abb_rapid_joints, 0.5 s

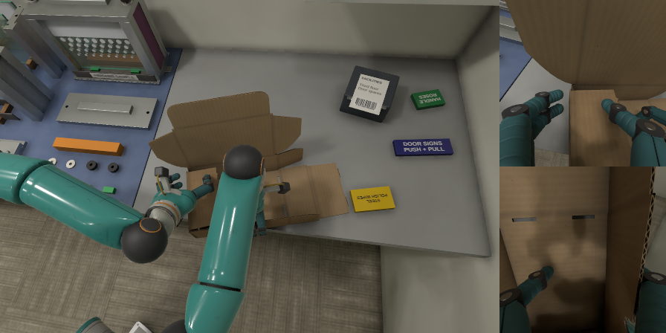R joints 110 32 -63 37 -102 95 -18, 681 -156 801, -4 -5 -100, -71 -70 7, 84, tips 0 -52 145, 12 50 147, -12 49 147. L joints 126 24 -91 78 -122 95 33, 639 -8 873, 63 37 -69, 60 -79 13, 55, tips 0 37 145, 12 -36 146, -12 -36 146. Torso joints 356. Base. Camera 544 -319 1505, 29 32 -90, 60 -79 -8
T_ROB_R: MoveAbsJ [110.3,32.4,-63.1,36.6,-102.3,95.3,-17.6], vmax, fine, tool0;
T_ROB_R: g_MoveTo 84.3;
T_ROB_R: Set_thumb [0.0,-51.7,144.9];
T_ROB_R: Set_index [11.5,50.0,146.9];
T_ROB_R: Set_middle [-11.5,49.3,146.6];
T_ROB_L: MoveAbsJ [126.3,24.2,-91.2,78.3,-122.1,94.7,33.4], vmax, fine, tool0;
T_ROB_L: g_MoveTo 55.5;
T_ROB_L: Set_thumb [0.0,36.5,145.4];
T_ROB_L: Set_index [11.5,-36.0,146.4];
T_ROB_L: Set_middle [-11.5,-36.0,146.4];
Set_torso [356.2];
Set_base [0.0,0.0,0.0];

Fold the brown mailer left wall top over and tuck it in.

T_ROB_R: MoveAbsJ [110.6,29.8,-64.2,31.7,-102.8,95.9,-19.7], vmax, fine, tool0;
T_ROB_R: g_MoveTo 81.7;
T_ROB_R: Set_thumb [0.0,-50.1,145.8];
T_ROB_R: Set_index [11.5,49.4,147.5];
T_ROB_R: Set_middle [-11.5,48.1,146.7];
T_ROB_L: MoveAbsJ [123.3,15.5,-90.2,59.1,-116.3,94.7,25.6], vmax, fine, tool0;
T_ROB_L: g_MoveTo 57.7;
T_ROB_L: Set_thumb [0.0,38.4,145.3];
T_ROB_L: Set_index [11.5,-36.3,147.2];
T_ROB_L: Set_middle [-11.5,-36.0,146.3];
